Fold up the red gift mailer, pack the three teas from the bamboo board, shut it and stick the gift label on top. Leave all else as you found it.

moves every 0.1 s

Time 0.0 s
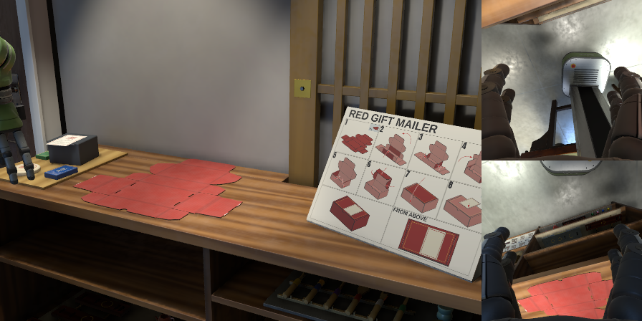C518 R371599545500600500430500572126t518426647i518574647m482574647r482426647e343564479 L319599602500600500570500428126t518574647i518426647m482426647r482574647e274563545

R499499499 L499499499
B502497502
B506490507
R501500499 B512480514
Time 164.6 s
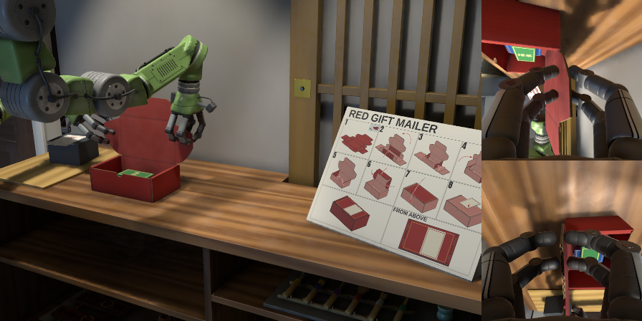C518 R460609629489599509450502413007t518488630i518510631m482514631r482490631e422561562 L401610659579559483523498597010t519515646i518489646m482488646r482513646e320579599

Rt500504500i500495500r500505500 Li500504500r500495500
Rt500504500i500501500r500505500 Li500505500r500495500
Rt500504500 Li500505500r500495500
Rt500502498i500494497m500495498r500504497 Lt500496499i500504498m500506498r500495498
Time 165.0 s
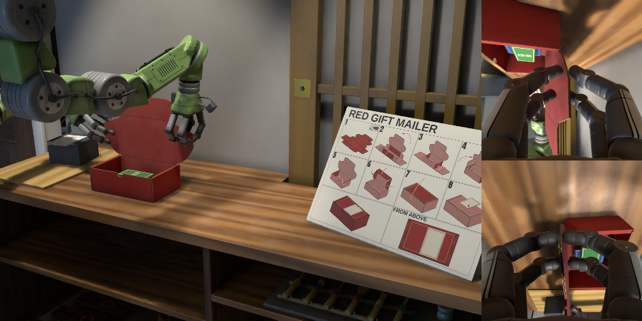C518 R461609630489599509450502413002t518492631i518509631m482515631r482495631e422561562 L401611659579559483523498597006t519516647i518494647m482485647r482508647e320579599

Rt500505496i500485492m500488494r500510493 Lt500488495i500514492m500517493r500485492
Rt500508493i500480487m500483490r500515488 Lt500482491i500523485m500526487r500476485
Rt500509493r500515489 Lt500483491i500525484m500524487r500475484
Lt500485492i500524485m500522488
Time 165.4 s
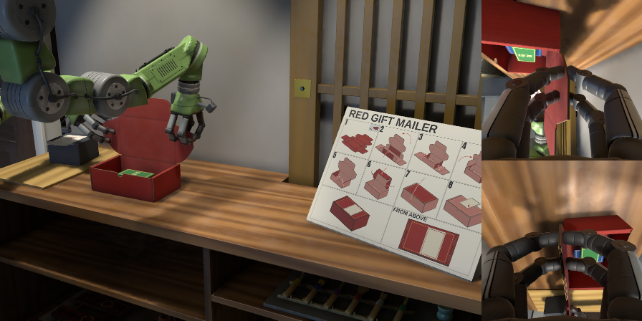C518 R460609630489599509450502413000t518492629i518507630m482511629r482496630e422561562 L401611659579559483523498597000t519511644i518497644m482492644r482505645e320579599

Lt500485493r500476485
hold
Li500523486
R499499498500503500500 L499499498500497500500
R497499496500513500500 L499499495500488499500
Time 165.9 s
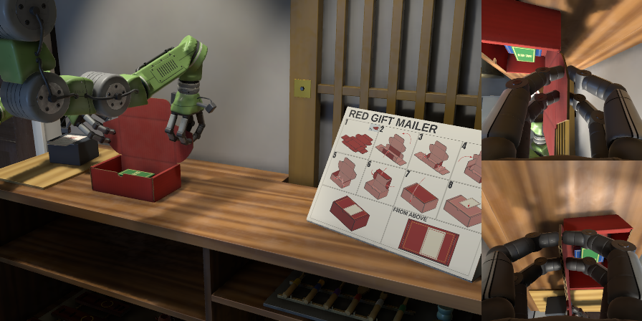C518 R460609629490599509446502416000t518493629i518507630m482511629r482496630e422561562 L401611659580559486519498598000t519510645i518497644m482492644r482505645e320579598

R495499494500522501500 L499499491500481499500
R493499493501526501500 L499499488500478499500
R492499494501527500500 L501499488500477499500
R491500495500528501500 L502500488500476499500
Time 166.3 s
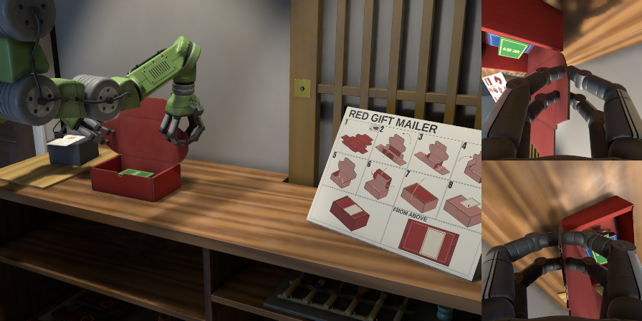C518 R459609627493599513418502442000t518492629i518507630m482511629r482496630e419562558 L401611655580559512486498599000t519511645i518497644m482492644r482505645e314583583

R490500497500529501500e491504492 L504500489499474499500
R489500499500531501500e490506493 L506500489499473499500
R488500499500532501500e489502493 L507499488500473499500e491500486
R488499500500532501500 L507499488500473499500
